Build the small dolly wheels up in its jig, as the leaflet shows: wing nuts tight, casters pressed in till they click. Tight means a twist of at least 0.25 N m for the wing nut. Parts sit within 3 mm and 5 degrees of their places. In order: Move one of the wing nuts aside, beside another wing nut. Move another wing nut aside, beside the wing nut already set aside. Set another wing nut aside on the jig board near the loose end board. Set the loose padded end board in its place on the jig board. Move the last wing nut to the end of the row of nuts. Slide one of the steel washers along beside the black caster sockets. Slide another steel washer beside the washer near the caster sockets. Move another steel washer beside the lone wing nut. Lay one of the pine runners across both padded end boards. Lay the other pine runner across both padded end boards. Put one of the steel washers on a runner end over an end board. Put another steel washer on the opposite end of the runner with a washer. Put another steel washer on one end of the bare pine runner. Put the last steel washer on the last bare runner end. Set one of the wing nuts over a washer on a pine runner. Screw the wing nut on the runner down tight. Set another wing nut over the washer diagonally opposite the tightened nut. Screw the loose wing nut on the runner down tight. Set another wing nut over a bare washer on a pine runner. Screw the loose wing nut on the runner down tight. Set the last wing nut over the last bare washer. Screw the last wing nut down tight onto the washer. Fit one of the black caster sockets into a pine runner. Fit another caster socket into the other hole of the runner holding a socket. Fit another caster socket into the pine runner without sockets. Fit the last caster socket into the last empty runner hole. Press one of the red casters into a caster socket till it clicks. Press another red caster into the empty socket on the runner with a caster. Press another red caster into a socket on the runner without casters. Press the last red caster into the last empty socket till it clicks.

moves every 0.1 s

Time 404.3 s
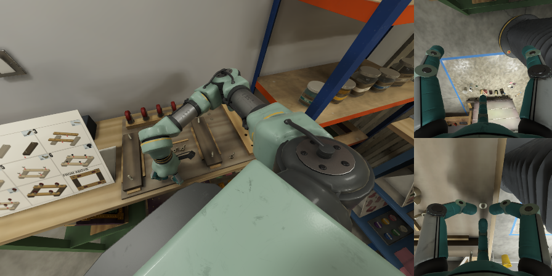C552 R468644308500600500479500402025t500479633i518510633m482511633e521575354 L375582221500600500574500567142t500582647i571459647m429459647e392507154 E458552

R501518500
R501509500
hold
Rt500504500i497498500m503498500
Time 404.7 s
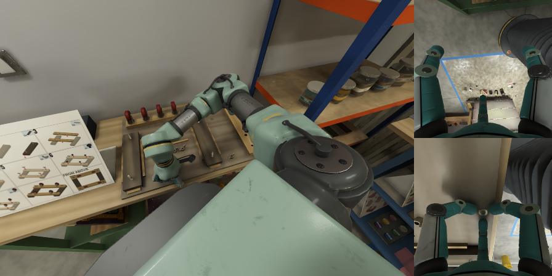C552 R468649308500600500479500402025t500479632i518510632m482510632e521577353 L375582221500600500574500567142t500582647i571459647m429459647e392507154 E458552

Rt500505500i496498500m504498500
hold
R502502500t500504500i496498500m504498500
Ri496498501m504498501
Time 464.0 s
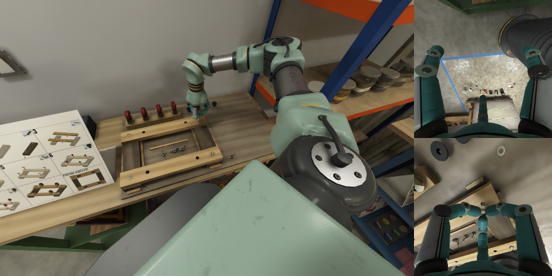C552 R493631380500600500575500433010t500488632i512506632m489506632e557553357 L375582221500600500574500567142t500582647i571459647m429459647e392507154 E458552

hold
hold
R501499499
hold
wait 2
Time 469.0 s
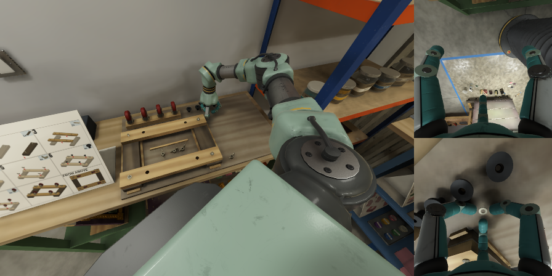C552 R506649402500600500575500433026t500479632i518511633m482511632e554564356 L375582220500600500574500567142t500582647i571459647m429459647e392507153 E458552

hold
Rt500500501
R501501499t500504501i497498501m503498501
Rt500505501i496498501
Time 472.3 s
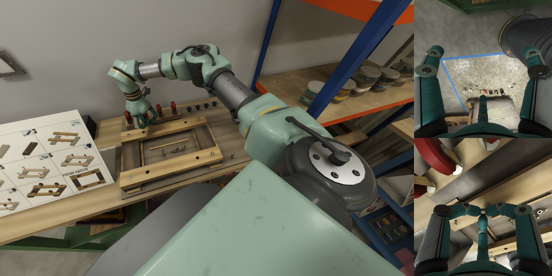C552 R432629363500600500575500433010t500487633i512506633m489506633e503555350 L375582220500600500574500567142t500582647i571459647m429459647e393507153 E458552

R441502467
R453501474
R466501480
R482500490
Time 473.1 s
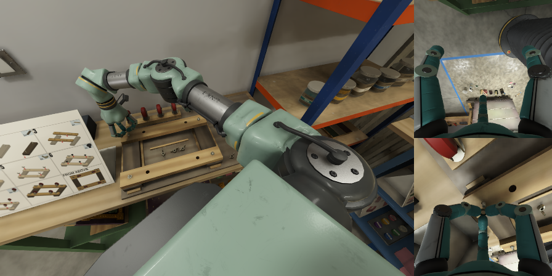C552 R414631354500600500575500433010t500487633i512506633m489506633e482558337 L376582221500600500574500567142t500582647i571459647m429459647e393507153 E458552

hold
hold
R503498499
hold
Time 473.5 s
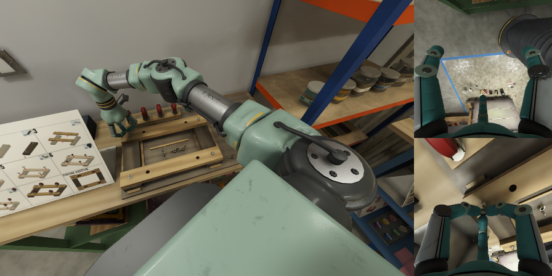C552 R414631354500600500575500433010t500487633i512506633m489506633e482558337 L375582221500600500574500567142t500582647i571459647m429459647e393507154 E458552

hold
R503499500
hold
hold
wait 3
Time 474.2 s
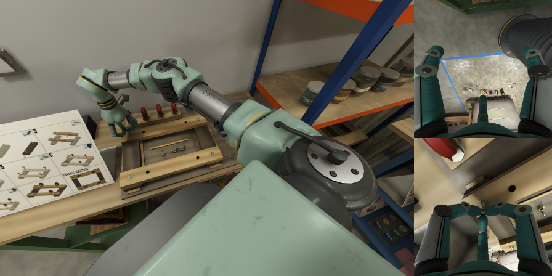C552 R414631354500600500575500433010t500487633i512506633m489506633e482558337 L375582221500600500574500567142t500582647i571459647m429459647e393507154 E458552

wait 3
R502505499
R502511500
R503515499
R502513500
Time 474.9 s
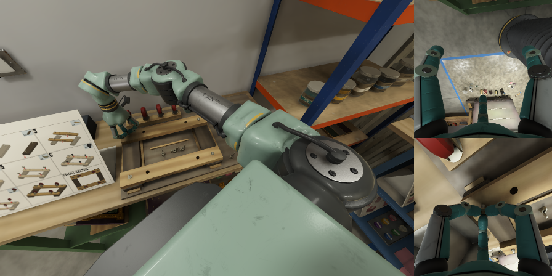C552 R414633355500600500574500433010t500487633i512506633m489506633e482560337 L375582221500600500574500567142t500582647i571459647m429459647e393507154 E458552

hold
R502503499
hold
hold
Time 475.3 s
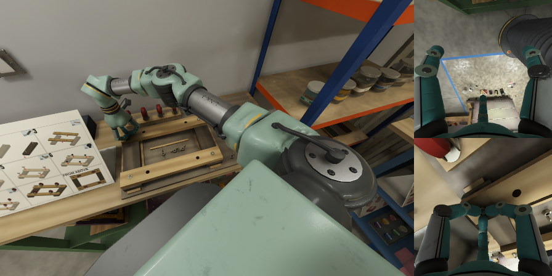C552 R415636354500600500575500433010t500487633i512506633m489506633e482562336 L375582220500600500574500567142t500582647i571459647m429459647e393507153 E458552

hold
R502500500
R502502500t500502498i496499497m503498497
Rt500501499i499500499m501499499
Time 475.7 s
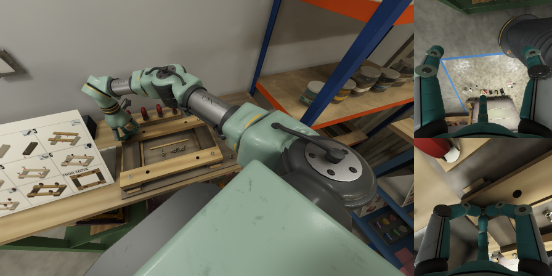C552 R415637355500600500575500433010t500487633i512507633m489506633e482562336 L375582221500600500574500567142t500582647i571459647m429459647e393507154 E458552

R502501499t500499500i501500500m499500500
Rt500498500i502501500m498501500
Rt500496500i504502500m497502500
Rt500493500i506503500m494504500
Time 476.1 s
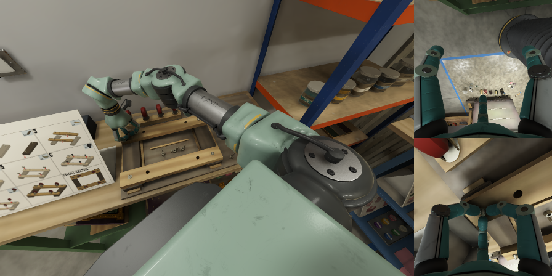C552 R414637355500600500575500433015t500484632i514508632m487507632e482563336 L375582221500600500574500567142t500582647i571459647m429459647e393507154 E458552

Ri504503500
Rt500497500m497502500
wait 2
R503497500
R503489500
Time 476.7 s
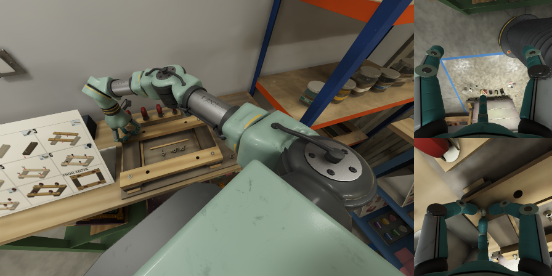C552 R415637355500600500575500433024t500480633i517510633m483510633e482562336 L375582221500600500574500567142t500582647i571459647m429459647e393507154 E458552

R502481500
R502475499
R502477499
R502484499
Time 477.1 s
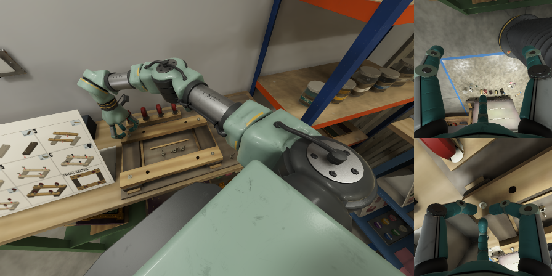C552 R415631355500600500575500433024t500480633i517510633m483510633e483558337 L375582220500600500574500567142t500582647i571459647m429459647e393507154 E458552

hold
R502497499
hold
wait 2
Rt500493506i506503506m493504506
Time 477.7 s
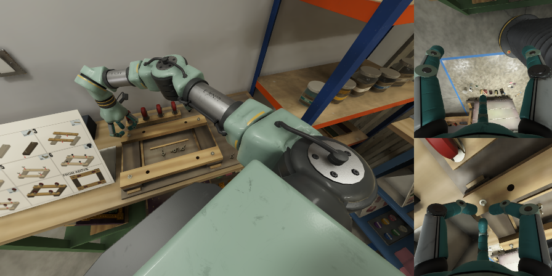C552 R415629355500600500575500433024t500480633i517510633m483510633e483557337 L375582221500600500574500567142t500582647i571459647m429459647e393507154 E458552

Rt500474515i523513515m477513515
Rt500456515i539522515m461522515
Rt500452508i545526508m455526508
Rt500463500i533519500m467519500
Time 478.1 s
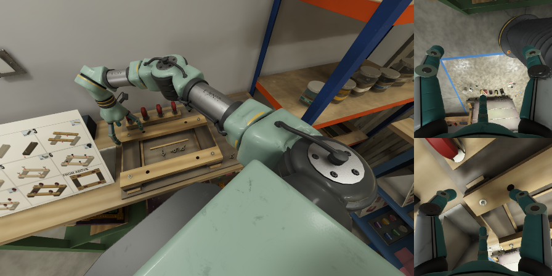C552 R415629355500600500575500433122t500431649i560535650m440535650e483557337 L375582221500600500574500567142t500582647i571459647m429459647e393507154 E458552

Rt500480497
hold
hold
hold
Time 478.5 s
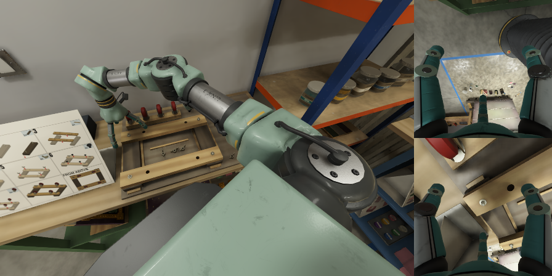C552 R415629355500600500575500433142t500418647i570541647m430540647e483557337 L375582221500600500574500567142t500582647i571459647m429459647e393507154 E458552

R510494496500494500500t500505500i497498499m503499499
R520490491500487500500t500513500i490494499m510495499
R537493485500475500500t500512500m510495500
R550500479500466500500t500510500i490495500m510494500
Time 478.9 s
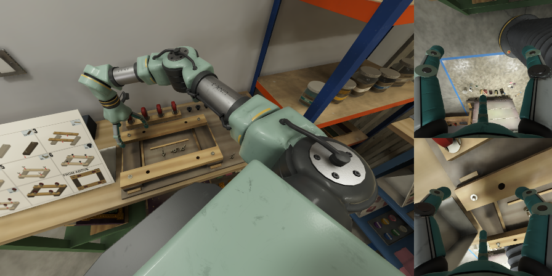C552 R422627351500600500586500449124t500431647i561535647m439535647e490554342 L376582221500600500574500567142t500582647i571459647m429459647e393507154 E458552

R561508475500458500500t500506500i490494500m510494500
R565511472500454500500t500505500i489494500m510494500
R564513471499454500500t500505500i490494500m510494500
R560513472499457499500t500506500i490494500m510494500
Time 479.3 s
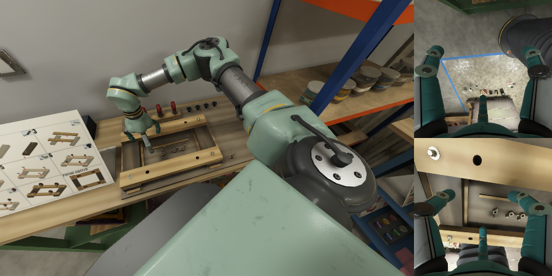C552 R443631342499600501600501501101t500438647i549528647m451528647e508552352 L375582220500600500574500567142t500582647i571459647m429459647e392507153 E458552

R549510478499466499500t500507500i490494500m510494500
R536507484499475499500t500508500i490494500m510494500
R521503491499485500500t500509500i490494500m510494500
Rt500509500i490494500m510494500
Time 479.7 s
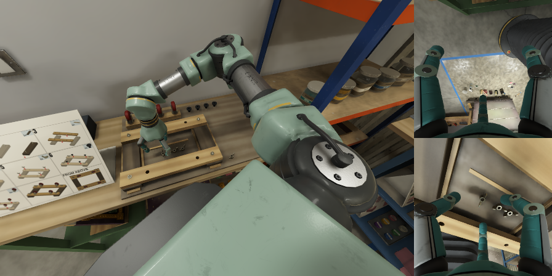C552 R455634336500600500595500530076t500448647i537521647m463522647e519552356 L375582221500600500574500567142t500582647i571459647m429459647e392507154 E458552

Rt500509500i490494500m510494500
Rt500511500i489494500m511494500
Rt500512500i489494500m511494500
Rt500512500i489494500m511494500
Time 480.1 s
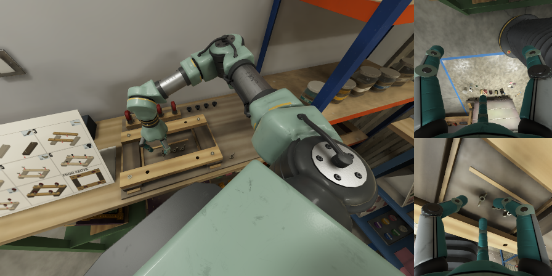C552 R455634336500600500595500530048t500461647i524514647m475515647e519552356 L375582221500600500574500567142t500582647i571459647m429459647e392507154 E458552

Rt500513500i495497500m505497500
Rt500513500i495497500m505497500
Rt500507499i498499499m502499499
Rt500503498i493496497m507495497
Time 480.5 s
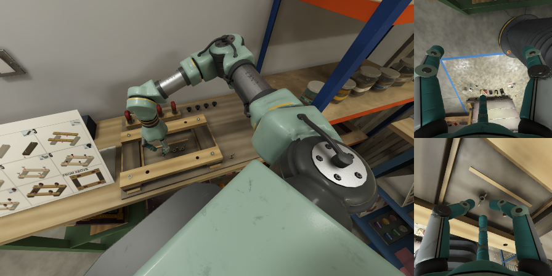C552 R455634336500600500595500530030t500474646i519511646m481511647e519552356 L375582221500600500574500567142t500582647i571459647m429459647e392507154 E458552

Rt500503500i499499500m501499500
Rt500502500i498499500m502499500
Rt500505499i496498498m504498498
Rt500502500i501501500m499501500
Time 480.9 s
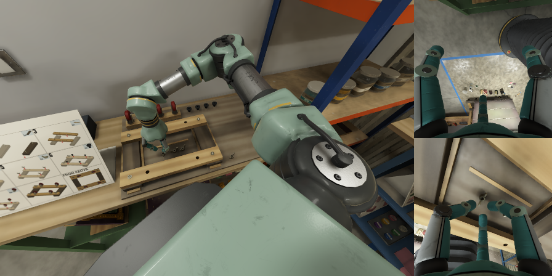C552 R455634336500600500595500530022t500478646i515509645m485509645e519552356 L375582221500600500574500567142t500582647i571459647m429459647e392507154 E458552

Rt500501500i499500500m501499500
R502500499t500503499i497498499m504498499
R501507499501501500500t500501500i503501501m498501501
R501515499t500500501
R500522499500501500500i504502502
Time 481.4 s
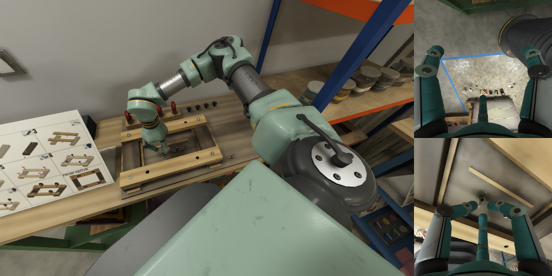C552 R455635336500600500595500530021t500480645i515509645m485509645e518553356 L375582221500600500574500567142t500582647i571459647m429459647e392507154 E458552

R501525500
R501522500
R502517500
hold
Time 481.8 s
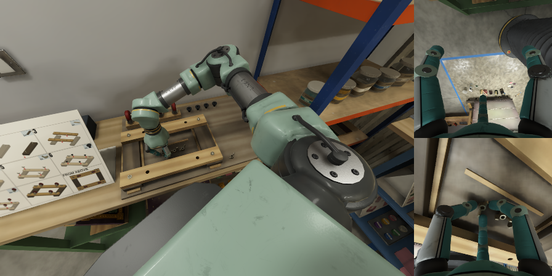C552 R455644336500600500596500529026t500479647i518510647m482510646e518558355 L375582220500600500574500567142t500582647i571459647m429459647e392507153 E458552

hold
R501500500
Rt500504500i497498500m502499500
Rt500505500i495497500m504498500
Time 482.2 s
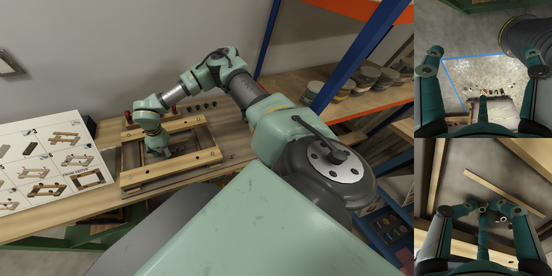C552 R455645336500600500596500529023t500481647i518510647m483510646e517559355 L375582221500600500574500567142t500582647i571459647m429459647e392507154 E458552

Rt500505500
Rt500505500i495497499m504498500
Rt500505500i494496499m504498500
Rt500501500m504497500
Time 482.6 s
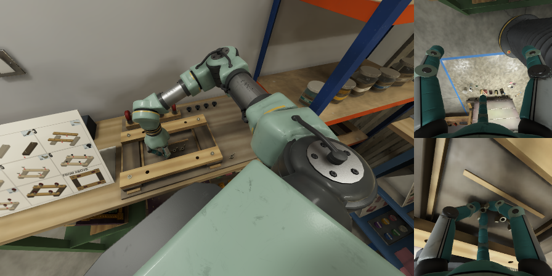C552 R455645337500600500596500529016t500486647i515509648m487508647e517559355 L375582221500600500574500567142t500582647i571459647m429459647e392507154 E458552

Ri494496499m499500500
Ri494496499
Ri494496499
Rt500503499i497497498m503498499
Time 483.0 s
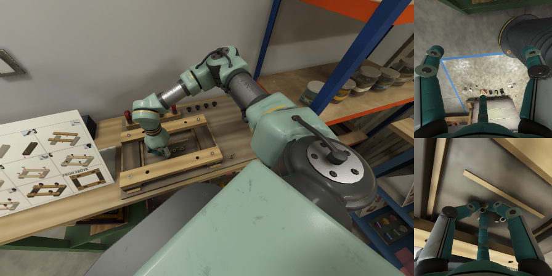C552 R455645337500600500596500529015t500484647i512508648m486509647e517559355 L375582221500600500574500567142t500582647i571459647m429459647e392507154 E458552

Rt500506497i493495496m507495497
hold
Ri495497497
hold
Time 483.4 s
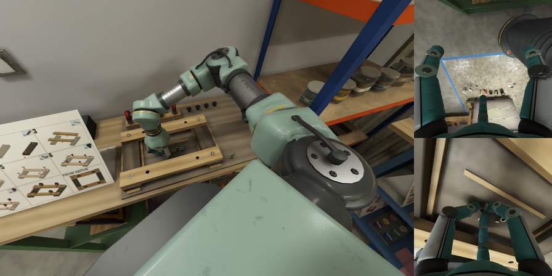C552 R455645336500600500596500529012t500485646i511507647m488508646e517559355 L375582221500600500574500567142t500582647i571459647m429459647e392507154 E458552

R502499499t500505498
R502497499
R502494499
R501494500t500504498i497498498m503496498
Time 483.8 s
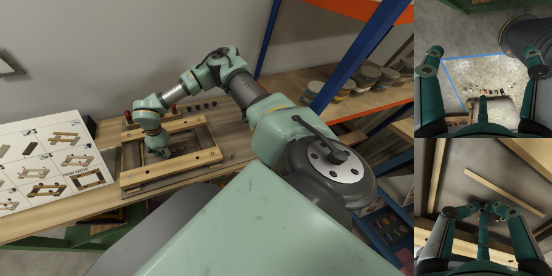C552 R455644336500600500596500529012t500485647i511507646m488508646e518559355 L375582220500600500574500567142t500582647i571459647m429459647e392507154 E458552

R501495500t500504499i497498499
hold
hold
hold
